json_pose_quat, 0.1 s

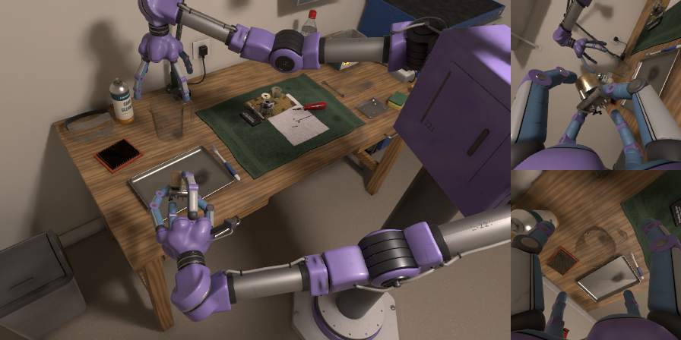R 693 -620 239, 0 0 -100, -52 86 0, 193, tips 0 -106 180, 112 0 178, 1 106 180, -111 0 178. L 727 -129 255, -4 -100 0, -95 4 -32, 38, tips 0 27 176, 60 0 179, -2 -30 178, -59 0 178. Camera 782 438 993, -27 -61 -75, -95 30 10
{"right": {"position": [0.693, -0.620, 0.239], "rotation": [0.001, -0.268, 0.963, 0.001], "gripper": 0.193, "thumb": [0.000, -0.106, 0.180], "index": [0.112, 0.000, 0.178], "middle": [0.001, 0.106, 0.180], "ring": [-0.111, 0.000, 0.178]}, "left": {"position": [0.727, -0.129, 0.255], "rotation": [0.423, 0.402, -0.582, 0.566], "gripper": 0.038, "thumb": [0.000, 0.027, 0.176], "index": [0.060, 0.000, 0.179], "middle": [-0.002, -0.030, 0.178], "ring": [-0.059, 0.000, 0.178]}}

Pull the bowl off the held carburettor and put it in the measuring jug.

{"right": {"gripper": 0.195, "thumb": [0.000, -0.110, 0.179], "index": [0.110, 0.000, 0.179], "middle": [0.001, 0.109, 0.179], "ring": [-0.109, 0.000, 0.179]}, "left": {"gripper": 0.023, "thumb": [0.000, -0.001, 0.160], "index": [0.059, 0.000, 0.179], "middle": [-0.001, 0.021, 0.135]}}
